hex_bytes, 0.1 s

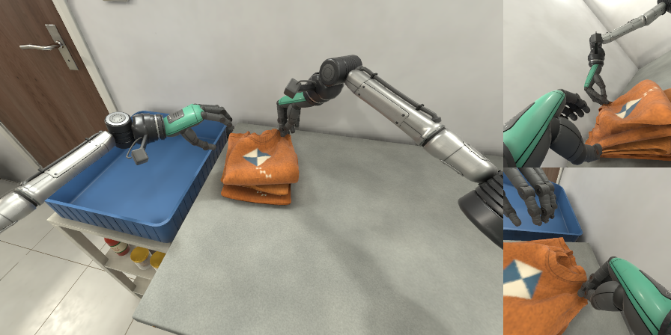R 91 352 512, -6 100 -4, -53 0 85, 0, tips 13 52 122, 22 47 125, 2 52 128, -13 46 122, -27 49 109. L -84 335 471, 66 70 27, -65 71 -26, 58, tips 15 -10 124, 21 -83 125, 4 -83 125, -12 -83 122, -27 -84 109. Base. Head 2 32. Camera 1238, 0 69 73, 100 1 0

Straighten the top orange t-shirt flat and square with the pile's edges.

800800800800800800FFF8008008008008008008008008008008008008008008007ED7FD81D7F58078198238017ED800800800800800800800800800800800800800800800800800800
